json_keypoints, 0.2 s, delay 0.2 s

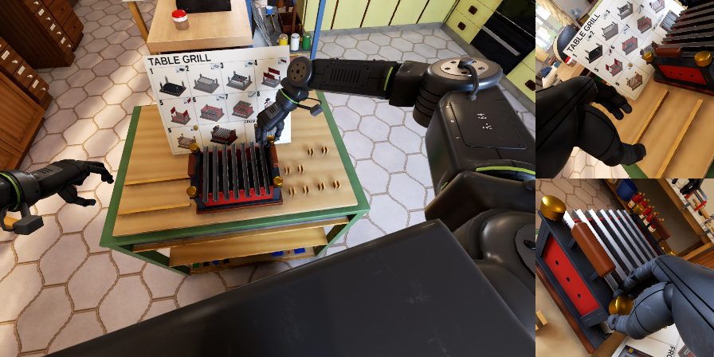R 520 -159 128, 0 1 -100, -17 99 1, 18, tips 12 22 104, 20 52 105, 5 53 106, -8 33 50, -17 33 45. L 433 259 214, 9 -6 -99, -81 58 -10, 40, tips 13 -13 104, 20 -66 105, 5 -66 105, -9 -34 55, -18 -32 50. Base. Head -18 59. Camera 118 -20 625, 48 -16 -86, -31 -95 0
{"right": {"points": [519.4, -159.9, 248.3, 522.7, -177.6, 128.2, 516.3, -140.3, 128.5], "thumb": [12.3, 22.3, 104.2], "index": [20.3, 52.4, 105.1], "middle": [5.4, 53.1, 105.6], "ring": [-7.8, 33.3, 49.8], "little": [-17.5, 33.4, 44.9]}, "left": {"points": [423.0, 265.9, 332.9, 408.8, 275.9, 210.4, 457.7, 241.2, 216.7], "thumb": [12.5, -13.2, 104.1], "index": [20.0, -65.8, 105.4], "middle": [4.9, -66.3, 104.8], "ring": [-8.7, -33.7, 55.2], "little": [-18.3, -32.4, 50.5]}, "base": [0.0, 0.0, 0.000], "head": [-0.313, 1.035]}

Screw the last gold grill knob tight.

{"right": {"points": [519.3, -159.9, 248.7, 519.7, -170.6, 128.6, 519.0, -147.6, 128.8], "thumb": [15.3, 44.8, 96.5], "index": [18.4, 41.9, 101.6], "middle": [4.9, 41.2, 100.7], "ring": [-8.8, 34.3, 47.9], "little": [-17.5, 34.4, 42.9]}, "left": {"points": [422.7, 265.8, 333.0, 408.7, 275.7, 210.5, 457.3, 241.2, 216.8], "thumb": [12.4, -13.1, 104.1], "index": [20.0, -65.6, 105.4], "middle": [4.9, -66.2, 104.8], "little": [-18.1, -32.9, 50.1]}, "base": [0.0, 0.1, 0.000]}
